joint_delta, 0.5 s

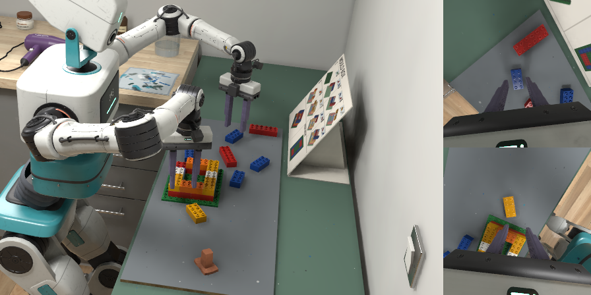R joints 116 31 -103 115 -69 81 -26, 369 -91 83, 0 1 -100, -96 -28 0, 48. L joints 116 54 -115 94 -76 85 97, 486 320 61, 0 0 -100, 87 -49 0, 48. Torso joints 287. Base. Camera 517 -1508 1024, -3 87 -50, 99 9 9

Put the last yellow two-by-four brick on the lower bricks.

R454567489440450525230500 B500500500
